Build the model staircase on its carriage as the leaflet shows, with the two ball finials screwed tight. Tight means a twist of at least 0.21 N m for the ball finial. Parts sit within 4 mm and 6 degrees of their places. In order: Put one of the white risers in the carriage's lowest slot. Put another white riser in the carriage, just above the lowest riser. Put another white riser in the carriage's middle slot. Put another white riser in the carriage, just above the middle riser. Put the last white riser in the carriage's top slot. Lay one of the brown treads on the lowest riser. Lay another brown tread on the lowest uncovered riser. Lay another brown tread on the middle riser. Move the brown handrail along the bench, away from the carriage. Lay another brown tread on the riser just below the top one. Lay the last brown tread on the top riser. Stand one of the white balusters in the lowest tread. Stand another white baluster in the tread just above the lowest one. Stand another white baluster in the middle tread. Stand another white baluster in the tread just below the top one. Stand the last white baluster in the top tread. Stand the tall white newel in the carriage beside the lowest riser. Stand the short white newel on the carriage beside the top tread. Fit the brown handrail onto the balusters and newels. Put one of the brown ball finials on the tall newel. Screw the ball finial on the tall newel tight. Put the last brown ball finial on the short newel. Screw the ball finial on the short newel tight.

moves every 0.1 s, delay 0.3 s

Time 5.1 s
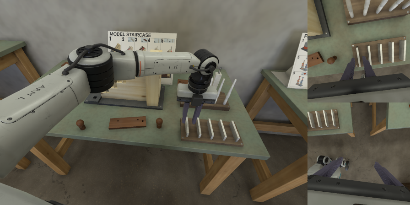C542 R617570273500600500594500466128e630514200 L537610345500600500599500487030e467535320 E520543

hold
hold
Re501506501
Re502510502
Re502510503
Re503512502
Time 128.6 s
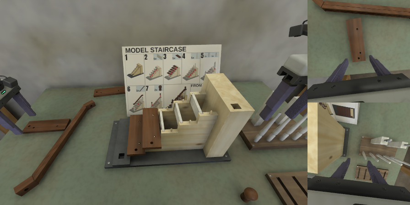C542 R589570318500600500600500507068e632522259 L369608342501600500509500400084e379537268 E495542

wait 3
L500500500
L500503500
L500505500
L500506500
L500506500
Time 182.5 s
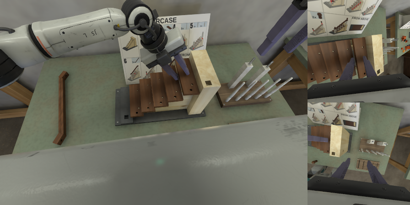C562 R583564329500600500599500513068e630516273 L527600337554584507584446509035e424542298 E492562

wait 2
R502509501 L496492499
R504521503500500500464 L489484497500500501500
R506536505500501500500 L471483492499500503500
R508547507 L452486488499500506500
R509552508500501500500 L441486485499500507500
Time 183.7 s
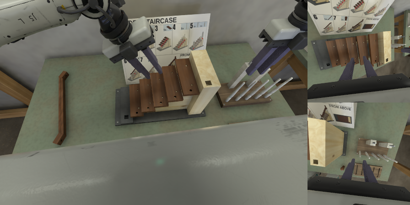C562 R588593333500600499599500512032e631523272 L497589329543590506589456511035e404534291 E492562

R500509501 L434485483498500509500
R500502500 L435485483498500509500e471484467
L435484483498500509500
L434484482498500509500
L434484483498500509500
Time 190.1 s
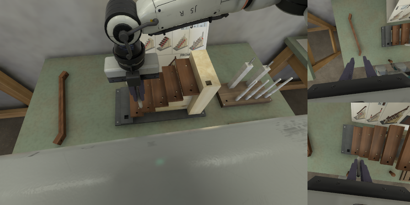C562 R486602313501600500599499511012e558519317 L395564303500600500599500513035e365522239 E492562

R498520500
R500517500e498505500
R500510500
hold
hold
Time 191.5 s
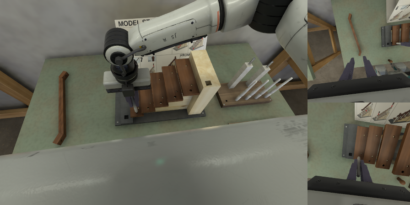C562 R481616314500600500599500511012e553526317 L395564303500600500599500513035e365522239 E492562

R500502500
R500502500
R499501500
hold
R500501499
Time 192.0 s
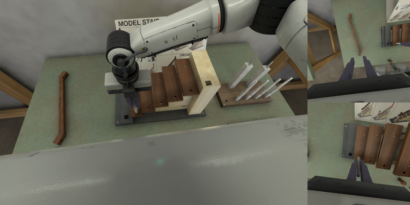C562 R481617314499600500599501511012e553527317 L395564303500600500599500513035e365522239 E492562

R501501499
hold
R501501500
R500502500
hold
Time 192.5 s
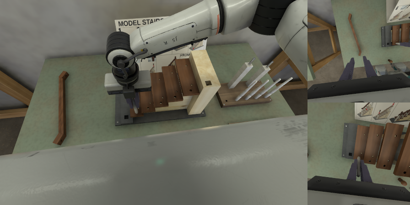C562 R481618314499600500599501511012e553527317 L395564303500600500599500513035e365522239 E492562

hold
hold
R500502500
R500505501
R500505501
R499502500501500500510
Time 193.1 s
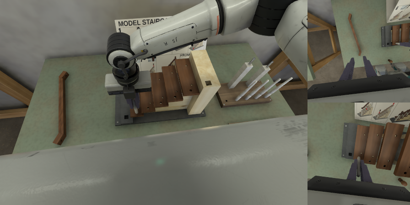C562 R481618314499600500599501511012e553527317 L395564303500600500599500513035e365522239 E492562

R499501500501500500503
R500500500
hold
hold
hold
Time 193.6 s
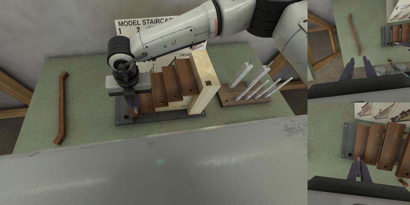C562 R481620314499600501599501511012e553528317 L395564303500600500599500513035e365522239 E492562

hold
hold
R500500500500500500511
hold
hold
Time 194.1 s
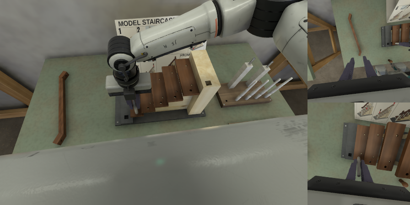C562 R481620314499600501599501511015e553528317 L395564303500600500599500513035e365522239 E492562

hold
hold
hold
R500488500
R500475500
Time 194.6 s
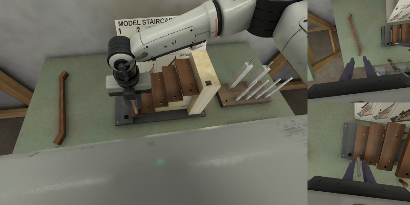C562 R481620314499600501599501511026e553528317 L395564303500600500599500513035e365522239 E492562

R500465500
R501459500499500500506
R505456501
R513457501
R528458504
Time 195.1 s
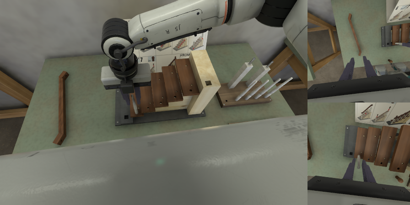C562 R481608314499600501599501511026e554523317 L395564303500600500599500513035e365523239 E492562

R542460507
R552463509
R558467510
R562475511
R564484512e557497476
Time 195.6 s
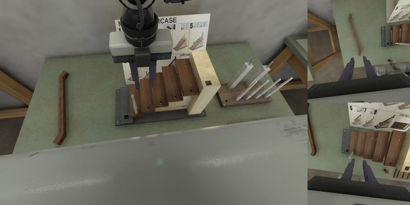C562 R496585316498600500599502511032e569511315 L395564303500600500599500513035e365522239 E492562

R566496512
R567506511
R566515511
R565520511
R564522512
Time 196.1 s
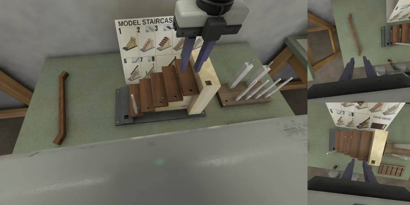C562 R530576323498600500599502511032e601509304 L395564303500600500599500513035e365522239 E492562

R563522512e531514464
R564522511 Le500498499
R564520511
R563521511
R561521511
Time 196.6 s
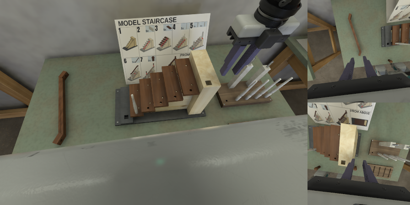C562 R566586329498600500599502511032e624519284 L395564303500600500599500513035e365522239 E492562

R552518510
R540515507501500498500
R523515505
R510515502
R502509501
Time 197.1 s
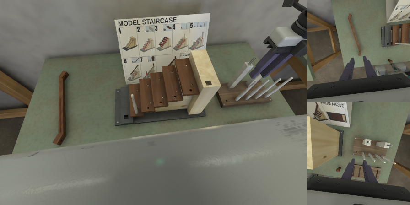C562 R597597334499600500599501511032e633525269 L395564303500600500599500513035e365522238 E492562

hold
R499500500
hold
hold
hold
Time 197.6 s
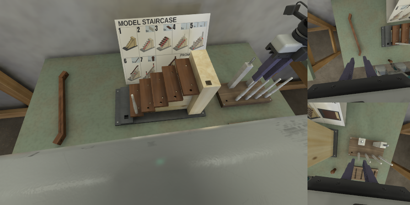C562 R602602335500600500599500511032e633527267 L395564303500600500599500513035e365522238 E492562

hold
R500509500
R500520501
R500530501
R500536500
R500539500
R500538501e496503512
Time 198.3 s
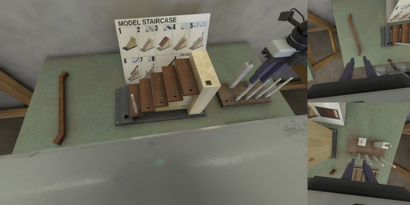C562 R602608336500600500599500511032e633527268 L395564303500600500599500513035e365522238 E492562

R500531500500500500500
R500520501
R501511499
hold
R500500500
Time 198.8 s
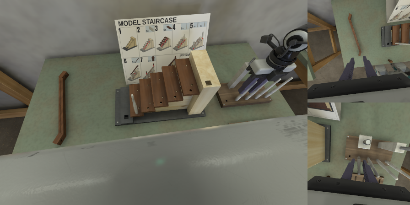C562 R602627335500600500599500511032e631530273 L395564303500600500599500513035e365522238 E492562

R499500500500500500468
hold
hold
hold
hold
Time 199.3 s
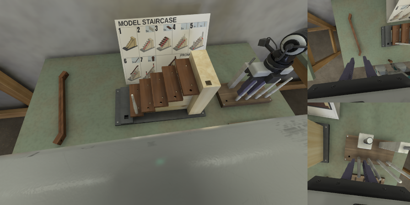C562 R602629335500600500599500511032e631530274 L395564303500600500599500513035e365522238 E492562

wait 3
R500489500
R500477500
R496468496
R489464491
R474470481
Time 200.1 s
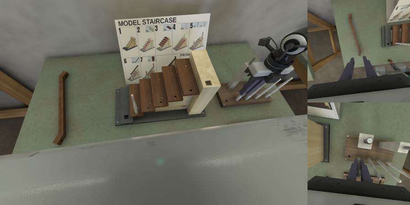C562 R601627335500600500599500511012e631530273 L395564303500600500599500513035e365522238 E492562

R460479471
R452486465
R449489462
R448491461
R448491462e491494518
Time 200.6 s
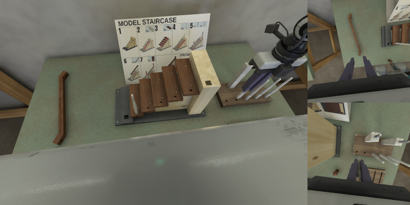C562 R591611328501600501599499511012e633528267 L395564303500600500599500513035e365522238 E492562

R448490462e486492528
R447490462e482492535
R446490464e472492544
R444490469e462490552
R441489479e448489556
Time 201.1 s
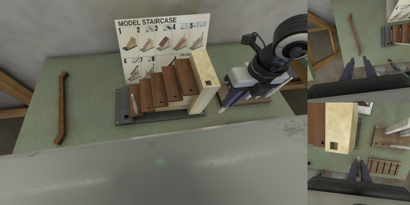C562 R563605307501600501599499511012e630526275 L395564303500600500599500513035e365522239 E492562

R438489491e438489553
R437490507e437490543
R439490521
R443491531
R448493537
